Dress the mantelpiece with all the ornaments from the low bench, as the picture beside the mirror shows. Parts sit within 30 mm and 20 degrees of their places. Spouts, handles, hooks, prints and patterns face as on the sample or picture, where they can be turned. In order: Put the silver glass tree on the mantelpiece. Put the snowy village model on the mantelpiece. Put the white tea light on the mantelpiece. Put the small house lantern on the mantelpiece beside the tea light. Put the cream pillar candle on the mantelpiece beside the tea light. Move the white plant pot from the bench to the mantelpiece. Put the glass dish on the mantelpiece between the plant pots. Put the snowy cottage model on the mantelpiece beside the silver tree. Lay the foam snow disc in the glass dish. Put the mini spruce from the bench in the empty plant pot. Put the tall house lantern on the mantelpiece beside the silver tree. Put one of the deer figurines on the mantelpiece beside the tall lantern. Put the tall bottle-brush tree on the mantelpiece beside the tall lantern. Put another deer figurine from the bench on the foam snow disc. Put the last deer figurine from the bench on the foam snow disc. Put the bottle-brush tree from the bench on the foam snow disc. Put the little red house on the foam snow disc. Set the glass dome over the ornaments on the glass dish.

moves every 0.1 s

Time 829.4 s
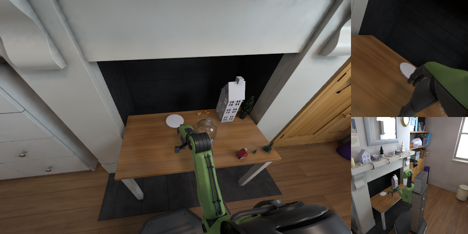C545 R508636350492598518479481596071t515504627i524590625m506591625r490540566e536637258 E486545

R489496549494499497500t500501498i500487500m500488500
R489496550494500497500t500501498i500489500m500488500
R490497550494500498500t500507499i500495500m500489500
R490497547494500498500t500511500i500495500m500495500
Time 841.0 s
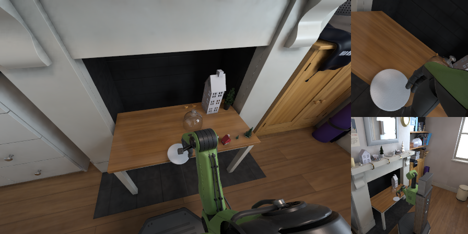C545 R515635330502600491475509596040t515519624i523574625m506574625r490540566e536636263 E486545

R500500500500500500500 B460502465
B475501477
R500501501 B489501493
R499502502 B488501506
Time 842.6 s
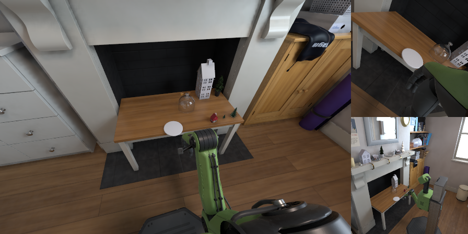C545 R515635330502600491475509596040t515519624i523574625m506574625r490540566e536636263 E486545

R500502503504500501500t500503500i500498500m500496500
R500504506509500502500t500504499i500499500m500498499
R501505508513500503500t501513498i500495499m500494498r500500498
R501506509516501503500t500502500i500499500m500499500r500500501
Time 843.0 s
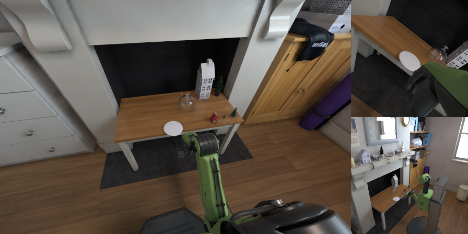C545 R515637333500600503476497597032t515524624i523572625m506571624r490540565e538637257 E486545

R502507510517500503500t501510498i500495499m500494499r500500499
R502506509516500503500t499496501i500500501m500501501r500500501
R501506509515500503500
R500506509516500504500
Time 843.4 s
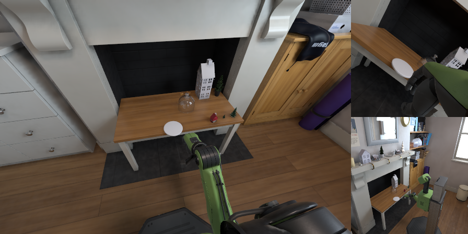C545 R515639338495596526476473593029t515526624i523570625m506569625r490540566e544638244 E486545

R500506508516499504500
R501506507515499503500
R501506507514499503500
R501505508515499503500
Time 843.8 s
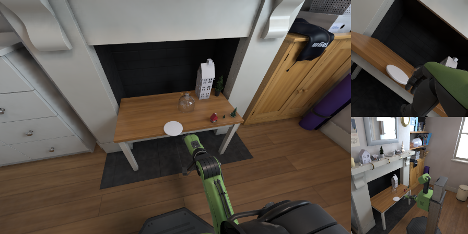C545 R515642342490588547477452585031t515524624i523570626m506570625r490540566e548637234 E486545

R501505507515499504500
R501505507515498504500
R500505507515498503500
R500505506515498503500
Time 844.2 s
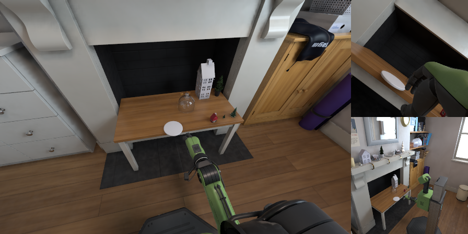C545 R515643346485574565478433571032t515524624i523570626m506570625r490540566e552636229 E486545

R499505505515498504500
R499504506515499504500
R498505506515499504500
R496505505515499504500
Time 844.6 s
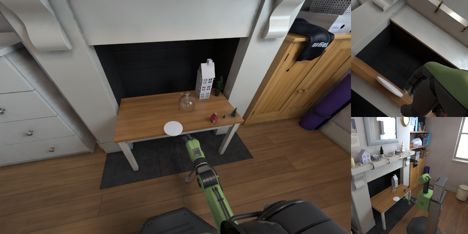C545 R515645349479557579481418554032t515524624i523570626m506570625r490540566e553636228 E486545

R494505504515500505500
R493505504515501505500
R491506503515502505500
R489505503515502505500
